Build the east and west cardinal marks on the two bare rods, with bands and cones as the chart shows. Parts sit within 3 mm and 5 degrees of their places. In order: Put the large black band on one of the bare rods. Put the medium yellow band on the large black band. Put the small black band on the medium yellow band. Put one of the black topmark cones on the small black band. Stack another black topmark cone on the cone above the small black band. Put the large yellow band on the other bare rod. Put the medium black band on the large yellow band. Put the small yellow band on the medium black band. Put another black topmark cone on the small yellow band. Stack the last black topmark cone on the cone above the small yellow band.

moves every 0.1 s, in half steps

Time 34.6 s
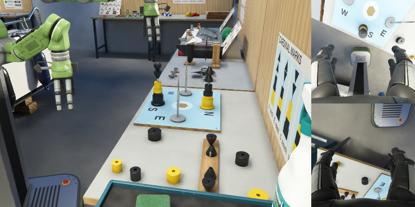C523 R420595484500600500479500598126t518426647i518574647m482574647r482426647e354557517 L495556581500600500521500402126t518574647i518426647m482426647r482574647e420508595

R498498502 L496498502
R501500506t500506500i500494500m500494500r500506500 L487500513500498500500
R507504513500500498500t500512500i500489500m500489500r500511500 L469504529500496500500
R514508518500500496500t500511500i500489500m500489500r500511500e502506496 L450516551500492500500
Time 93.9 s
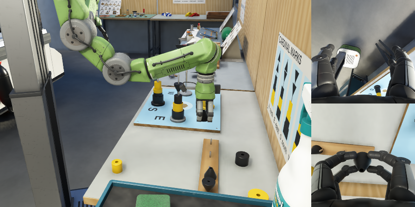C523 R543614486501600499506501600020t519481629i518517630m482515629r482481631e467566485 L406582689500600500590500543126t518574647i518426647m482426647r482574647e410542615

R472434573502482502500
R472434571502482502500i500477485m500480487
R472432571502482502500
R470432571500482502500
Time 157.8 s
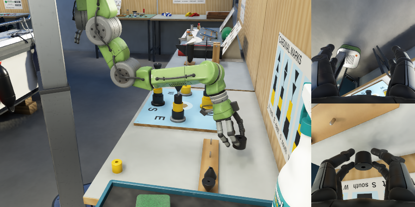C523 R570627467536591479552499585036t519474647i518526647m482529647r482472647e473575501 L392582701500600500581500559126t518574647i518426647m482426647r482574647e409543630

R494480521500494500500
R487462547498490500500m500487497
R480450570500486500500r500513497
R477446584500484500500m500486497
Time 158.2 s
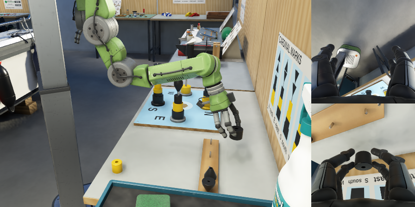C523 R567621476538591480546500589036t519474647i518526647m482529647r482472647e469575503 L392582701500600500581500559126t518574647i518426647m482426647r482574647e409543630

R477444588500484500500
R477444588502484500500m500485496r500514496
R477446588502484500500
R479444588502484500500m500484496r500515496
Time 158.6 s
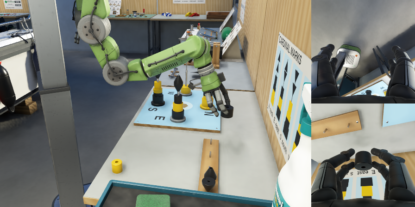C523 R562609496540590484536500593036t519474647i518526647m482528647r482472647e463574505 L392582701500600500581500559126t518574647i518426647m482426647r482574647e409543630

R479444586502484502500
R477444586502484502500r500515496
R477442588502482500500m500483496
R477444588502482500500r500516496
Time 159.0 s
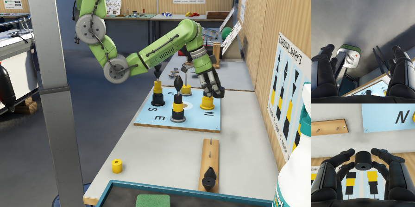C523 R557596515542590490524500597036t519474647i518526647m482528647r482472647e463572507 L392582701500600500581500559126t518574647i518426647m482426647r482574647e409543630

R477444588500484500500
R477446588500484502500m500482495
R478446590502482502500r500517496
R478448590502482500500m500481495
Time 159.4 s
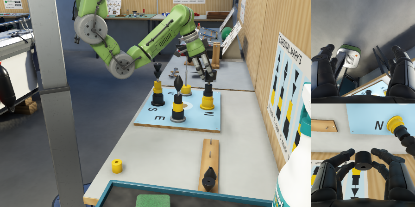C523 R552585535542590494512501599036t519474647i518526647m482528647r482472647e467569510 L392582701500600500581500559126t518574647i518426647m482426647r482574647e409543630

R478454592502482500500
R476456594502482502500r500518495
R476462596502482502500m500481494
R477468598502482500500r500519495
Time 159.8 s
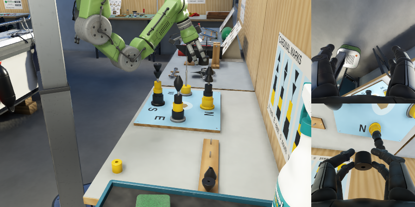C523 R547575556542591500499500600036t519474647i518526647m482528647r482472647e472564517 L392582701500600500581500559126t518574647i518426647m482426647r482574647e409543630

R477480598502482500500m500480494
R479488600502482500500r500520494
R479498600502482500500
R481506601502482500500
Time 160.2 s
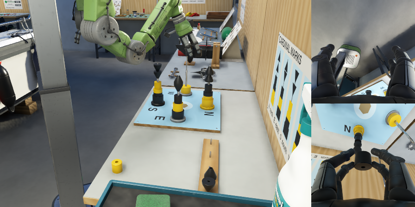C523 R543573575542591505488501599036t519474647i518526647m482528647r482472647e475561527 L392582701500600500581500559126t518574647i518426647m482426647r482574647e409543629

R481514601502482500500m500479494r500521494
R481518601502482500500
R481520601502482500500m500479493
R482520597502482498500r500522493
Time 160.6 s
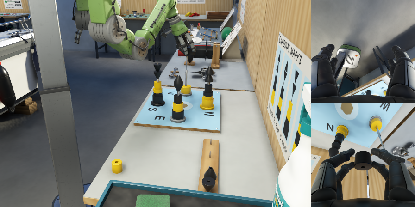C523 R538577601540591510474501596036t519474647i518526647m482528647r482472647e477560539 L392582701500600500581500559126t518574647i518426647m482426647r482574647e409543629

R485516581502484498500m500478493
R490510559504488500500
R495504532504494500500r500523493
hold
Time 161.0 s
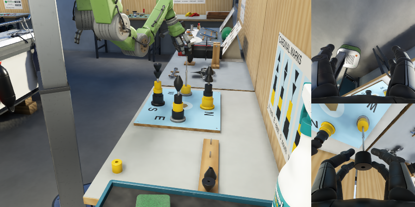C523 R536580615539591514466500594036t519474647i518526647m482528647r482472647e478558546 L392582701500600500581500559126t518574647i518426647m482426647r482574647e409543629

Rm500477493
hold
Rm500477492r500524492
hold
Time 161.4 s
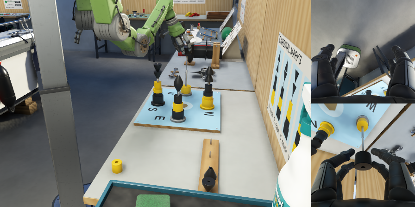C523 R536580615540591515465500594036t519474647i518526647m482528647r482472647e478558545 L392582701500600500581500559126t518574647i518426647m482426647r482574647e409543629

hold
R500498496m500476492r500525492
hold
hold
hold
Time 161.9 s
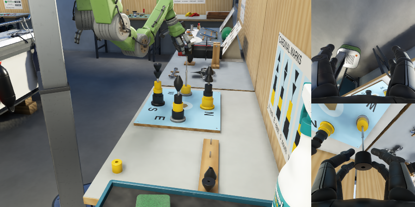C523 R536580614540591515465500594036t519474647i518526647m482528647r482472647e478558545 L392582701500600500581500559126t518574647i518426647m482426647r482574647e409543629

R498502496m500475492r500526492
R498508498m500475491r500526491
R498514498
R498522498
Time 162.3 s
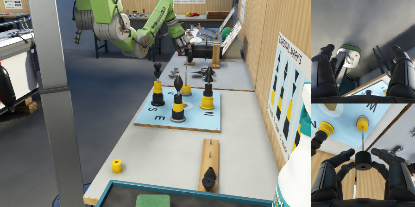C523 R536581614539591515465500594036t519474647i518526647m482528647r482472647e478559545 L392582701500600500581500559126t518574647i518426647m482426647r482574647e409543629

R498534498m500474491r500527491
R498546496
R498554496
R498562496
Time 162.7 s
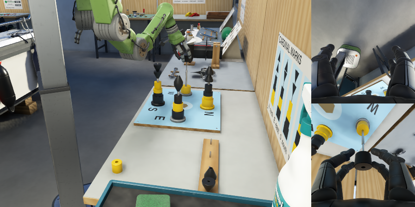C523 R536590614540591515465500594036t519474647i518526647m482528647r482472647e477562542 L392582701500600500581500559126t518574647i518426647m482426647r482574647e409543629

R498564498
R498566498m500473490r500528490
R498572498
R498580496
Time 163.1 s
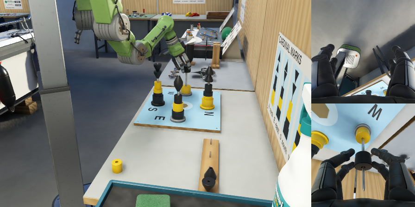C523 R536606615539591514466500594036t519474647i518526647m482527647r482472647e475566539 L392582701500600500581500559126t518574647i518426647m482426647r482574647e409543629

R498582496r500529490
R500576496m500472490
R500556498
R498536498
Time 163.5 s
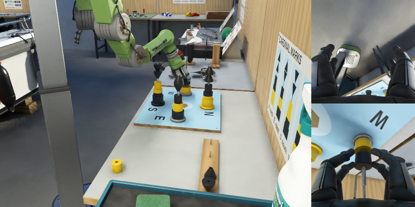C523 R536622614539591514466500594036t519474647i518526647m482528647r482473647e474569538 L392582701500600500581500559126t518574647i518426647m482426647r482574647e409543629

R498518498
R498504498m500471489r500529489
Rr500530489
hold
Rt500497500i500503500m500474490r500527490
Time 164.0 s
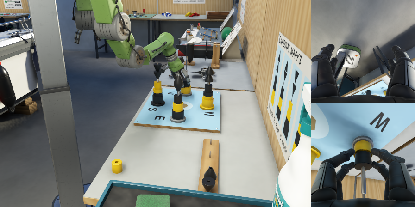C523 R536625614540591515465500594036t519474647i518526647m482528647r482473647e474569537 L392582701500600500581500559126t518574647i518426647m482426647r482574647e409543629

Rt500491500i500509500m500479492r500521492
Rt500486500i500514500m500486494r500515494
Rt500485500i500516500m500493496r500507496
Rm500496497r500504497
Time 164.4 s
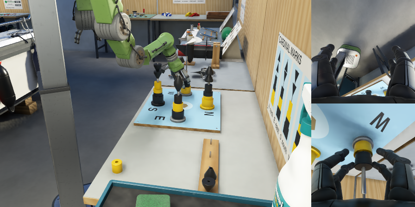C523 R536625614540591515465500594062t519461647i518538647m482529645r482472645e474569537 L392582701500600500581500559126t518574647i518426647m482426647r482574647e409543629

Rm500498498r500501499
Rm500501499r500498500
Rm500504500r500496500
Rm500506501r500493501
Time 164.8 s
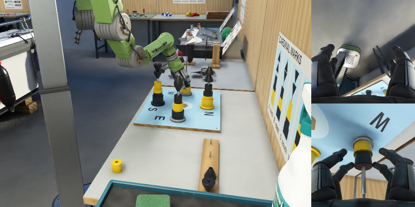C523 R536625614540591515465500594073t519456647i518544647m482531644r482469645e474569537 L392582701500600500581500559126t518574647i518426647m482426647r482574647e409543629

Rm500511502r500489502
Rm500511502r500488502
Rm500509501
Rr500495500
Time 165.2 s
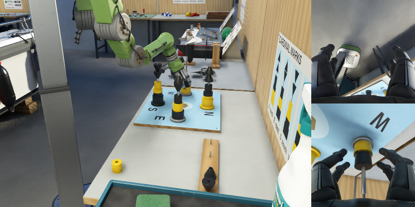C523 R536625614540591515465500594073t519456647i518544647m482543646r482457647e474569537 L392582701500600500581500559126t518574647i518426647m482426647r482574647e409543629

hold
R496496496
R479488490
R461474484500502500500
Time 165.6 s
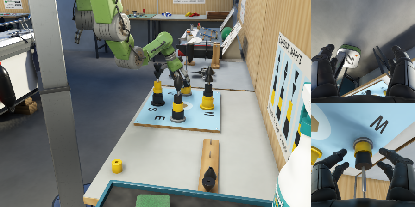C523 R533623613540591515465500594073t519456647i518544647m482544646r482455647e473569536 L392582701500600500581500559126t518574647i518426647m482426647r482574647e409543629

R458450483500510500500
R461426484500516500500
R470408479500518500500
R479400472498518500500
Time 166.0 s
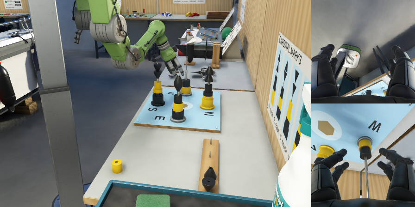C523 R526607609541590511476499597073t519456647i518545647m482544646r482455647e469570534 L392582701500600500581500559126t518574647i518426647m482426647r482574647e409543629

R490398461498518502500
R498402447500518502500
R507412430500520500500
R517426417498522500500
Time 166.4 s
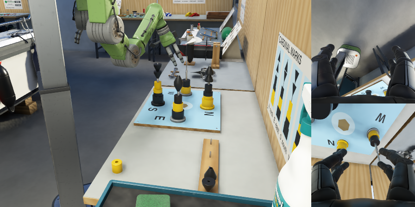C523 R526587597542590506489499599073t519456647i518545647m482544646r482455647e469567532 L392582701500600500581500559126t518574647i518426647m482426647r482574647e409543629

R524442408498520502500
R529458400498520502500
R533470395498520500500
R534478393498520500500
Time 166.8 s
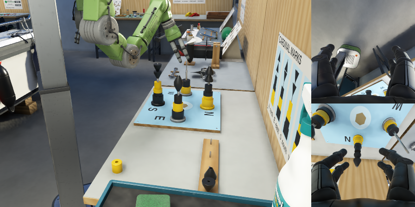C523 R532579579542591501501499600073t519456647i518545647m482544646r482455647e469565525 L392582701500600500581500559126t518574647i518426647m482426647r482574647e409543629

R534488391498520500500e491492457
R534494391498522500500
R532500389498522500500
R528504388498522500500
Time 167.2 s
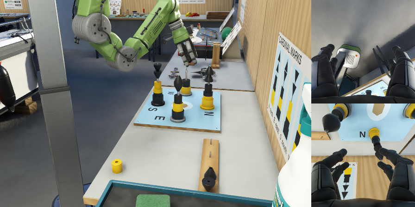C523 R540578553541591494518499598073t519456647i518545647m482544646r482455647e467565516 L392582701500600500581500559126t518574647i518426647m482426647r482574647e409543629

R526508390498522500500
R524512390498522500500
R522516388496522500500
R516518387498524500500
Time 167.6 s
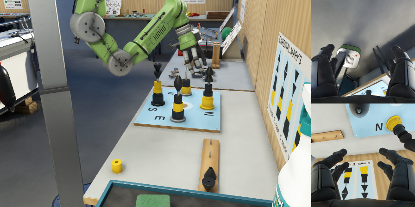C523 R545581529540591487533499594073t519456647i518545647m482544646r482455647e464567510 L392582701500600500581500559126t518574647i518426647m482426647r482574647e409543630

R512522387498526500500
R506526388498526500500
R500530389498528500500
R496532389498530498500
